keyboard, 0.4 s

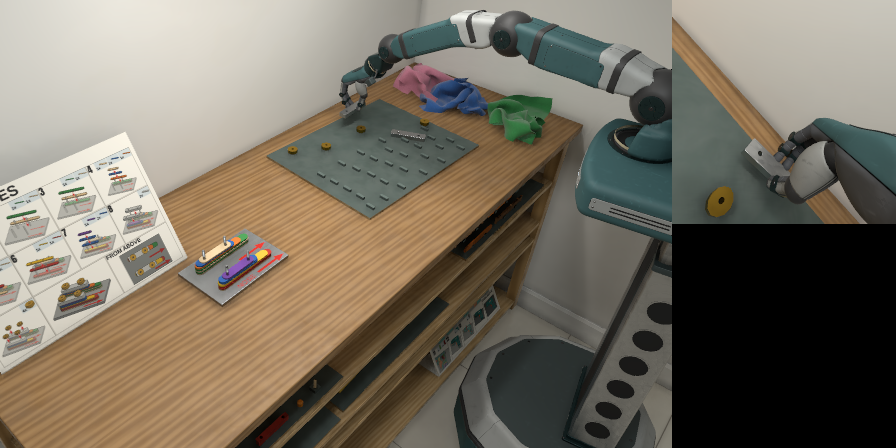R 80 860 1587, 4 100 5, -78 0 62, 18, tips 15 30 124, 24 63 125, 6 63 125. Base. Camera 924, 2 64 77, 100 -3 0

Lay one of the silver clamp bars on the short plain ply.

> d78 r18 w17 e5 x15
